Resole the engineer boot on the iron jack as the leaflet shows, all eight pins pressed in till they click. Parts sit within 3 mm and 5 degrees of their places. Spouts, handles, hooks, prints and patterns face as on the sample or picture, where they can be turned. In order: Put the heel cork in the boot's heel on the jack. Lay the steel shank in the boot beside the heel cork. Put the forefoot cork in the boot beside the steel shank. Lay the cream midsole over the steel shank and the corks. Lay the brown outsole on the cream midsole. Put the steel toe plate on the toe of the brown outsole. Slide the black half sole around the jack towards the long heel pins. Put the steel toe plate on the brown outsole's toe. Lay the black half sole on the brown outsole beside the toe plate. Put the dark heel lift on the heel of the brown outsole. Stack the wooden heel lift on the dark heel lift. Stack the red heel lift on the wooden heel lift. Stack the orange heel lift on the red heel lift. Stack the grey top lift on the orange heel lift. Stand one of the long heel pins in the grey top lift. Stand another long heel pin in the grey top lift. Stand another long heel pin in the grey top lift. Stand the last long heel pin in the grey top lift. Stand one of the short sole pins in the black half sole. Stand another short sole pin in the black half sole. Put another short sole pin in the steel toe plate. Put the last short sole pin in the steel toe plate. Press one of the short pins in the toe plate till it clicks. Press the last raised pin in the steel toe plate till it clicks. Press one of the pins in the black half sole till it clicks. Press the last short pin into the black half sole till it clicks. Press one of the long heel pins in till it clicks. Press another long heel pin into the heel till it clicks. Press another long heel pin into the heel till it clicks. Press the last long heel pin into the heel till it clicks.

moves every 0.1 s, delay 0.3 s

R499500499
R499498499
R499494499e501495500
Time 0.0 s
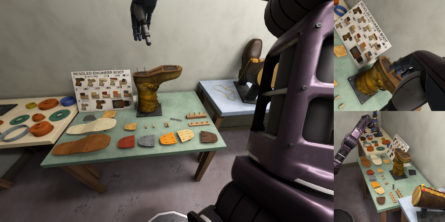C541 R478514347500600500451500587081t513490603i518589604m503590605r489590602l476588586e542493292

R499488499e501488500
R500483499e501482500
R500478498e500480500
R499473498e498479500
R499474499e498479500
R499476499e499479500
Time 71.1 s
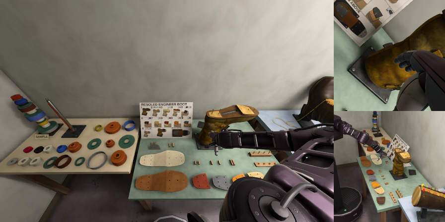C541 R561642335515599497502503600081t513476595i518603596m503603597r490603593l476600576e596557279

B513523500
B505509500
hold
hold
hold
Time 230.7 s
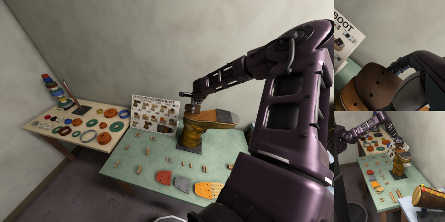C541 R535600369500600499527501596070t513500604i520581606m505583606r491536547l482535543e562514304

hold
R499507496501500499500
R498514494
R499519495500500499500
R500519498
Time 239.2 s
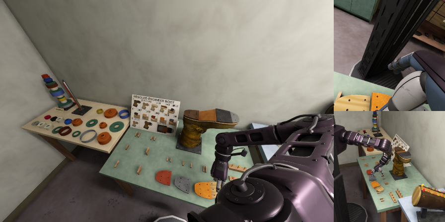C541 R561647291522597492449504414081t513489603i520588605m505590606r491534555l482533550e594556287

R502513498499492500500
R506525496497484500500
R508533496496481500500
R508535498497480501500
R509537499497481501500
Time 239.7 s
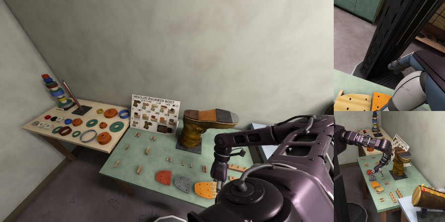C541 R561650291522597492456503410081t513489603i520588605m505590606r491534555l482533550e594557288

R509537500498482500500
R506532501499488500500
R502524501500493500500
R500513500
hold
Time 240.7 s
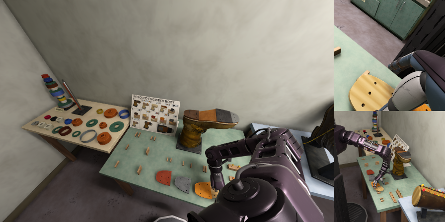C541 R567674290524597495491497400081t513489603i520588605m505590606r491534555l482533550e585578295

R500515501499500498500
R499508500
R499503499
hold
hold
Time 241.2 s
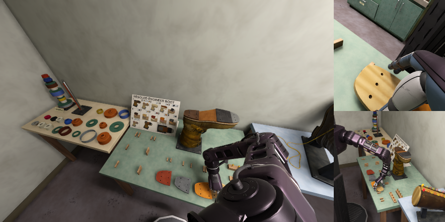C541 R567682291527596492490494401081t513489603i520588605m505590606r491534555l482533550e580585296

hold
Rt500514502i500488501m500488500
hold
Rt500512501i500489500m500489499
Rt500500501i499502500m500501500
Rt500503503i499501501m500499500r500500499l500500499
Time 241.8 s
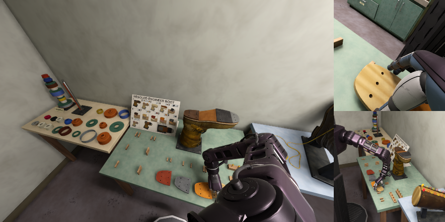C541 R567682290527596492490494401076t512494604i520582606m505584606r491534555l482533550e580586296

Rt500506503i499498501m500497500r500500497l501500498
Rt500507502i500495501m500495500
Rt500509501i500494500m500494500l501500498
Rt500510501i500494500m500493500r500500498l500500498
Rt500511501i500493500m500492500r500500498l500500498
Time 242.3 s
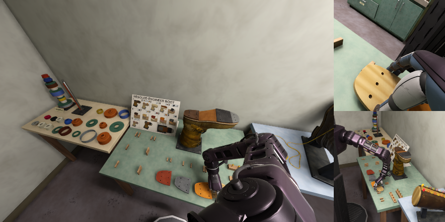C541 R567682291527596492490494401071t513497605i520580606m505582605r492534554l482533549e580586296

Rt500512502m500491500r500500498l500500498
Rt500513501i499492501r500500498l500501498
R501499500r500500498
R502497500r500500498l500501498
R503496500
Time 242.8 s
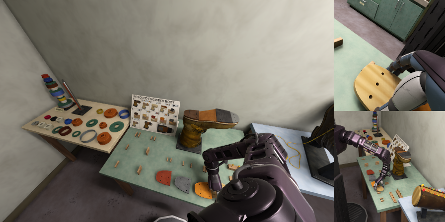C541 R567682290527596492490494401069t513498606i520579606m505581605r492534551l482533546e580586296

R504494499
R503485499t499513501i500494500r500501499l500501499
R501473500500501500500
R498462501501508500500
R497455501503515499500
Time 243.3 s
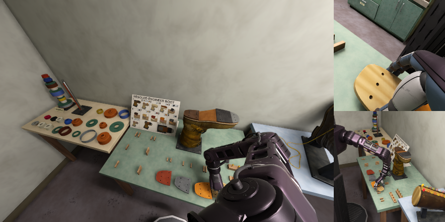C541 R568680290527596492490494401069t513498605i520578606m505580605r492534549l482534544e581585295

R496456502504519499500t501514502r500501499
R496459503504520499500
R494463505504520499500
R493466506504519499500
R493469507504519499500
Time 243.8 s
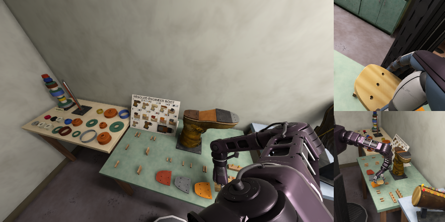C541 R567660291526596491469499405069t512498605i520578606m505580605r492535547l482535543e589569292

R493470508505520499500
R492472508505520499500
R491474509504519499500e507482486
R491475510504520498500
R491476510504520498500
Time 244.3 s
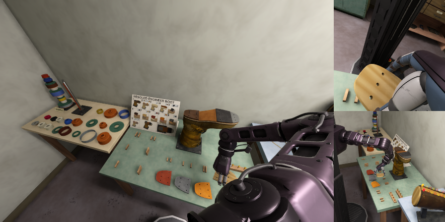C541 R564643295525596490438508422069t512498605i520578606m505580605r492536547l482535543e595553286

R491477510504519498500
R491478511504519498500t501513501m499492500
R491479512504519498500
R492479513504520498500
R491479513504520498500
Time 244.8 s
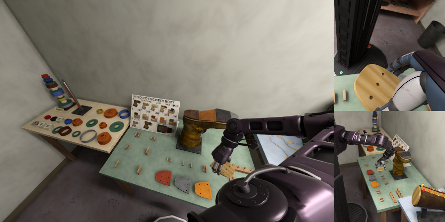C541 R560630300524596488415515449069t512498605i520578606m505580605r492536547l482535543e598544279

R491480513503520498500
R492481513503520498500
R492482514503519499500
R492482514503519499500
R492482515503520499500
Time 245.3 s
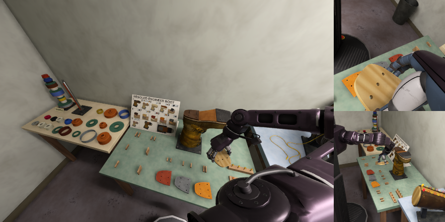C541 R556619307523596486404521483069t513498605i520578606m505580606r492536547l482535543e599538274

R492483515503520499500
R492483515503520499500t499512502m500492500
R493483516503520499500
R493484516503520499500
R493484517503520499500
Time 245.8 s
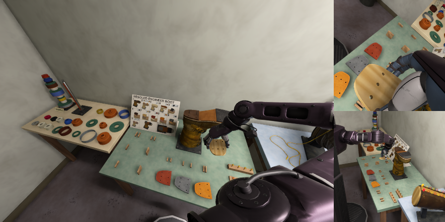C541 R552610315520597483405523519069t513498605i520578606m505580606r492536547l482535543e599534271

R493484517502520500500
R492484518503520500500
R493485518503520500500
R493486518503520500500e497496504
R493486519503520501500
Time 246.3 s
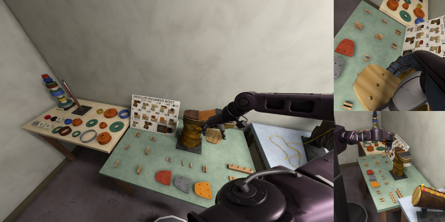C541 R549602324514597481418522553069t512497605i520578606m505580606r492536547l482535543e597530270

R492487520504519501500
R492487521504520500500
R492487521504520500500
R492488522504520501500
R491489523504520501500
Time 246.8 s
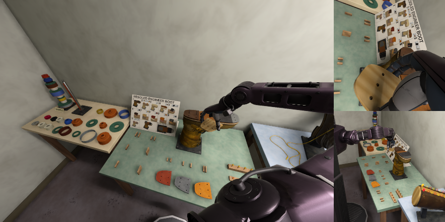C541 R546595334508598483441518579069t512497605i520578606m505580606r492536547l482535543e595527273

R491490524504520501500
R491492525505520500500
R491493525505519500500
R493496516503512500500
hold
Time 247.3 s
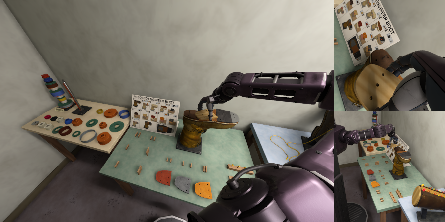C541 R542589346502599488473512596069t512497605i520578606m505580606r492536547l482535543e592526279

hold
hold
hold
hold
hold
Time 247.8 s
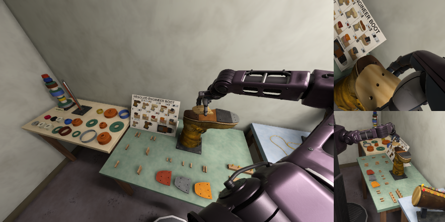C541 R540588352500600492487508599069t512497605i520578606m505580606r492536547l482535543e590529285

R499500499
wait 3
R494500512502508500500
R490500524504516500500e486505523
R489505530504519500500t500513501i499493501m501493500e479496527
R489509529504517500500
R489516523504516500500
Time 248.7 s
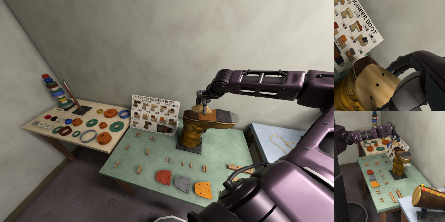C541 R539588355500600493494507600069t512497605i520578606m505580606r492536547l482535543e590530287

R491522518503514500500
R494524511502511499500
R497521505502507500500
R499512501
R500504499501501500500
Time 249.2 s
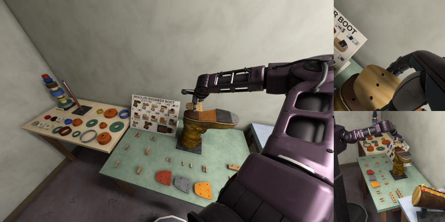C541 R535596367499600499523501597069t512497605i520578606m506580606r492536547l482535543e577527300

hold
hold
hold
hold
hold
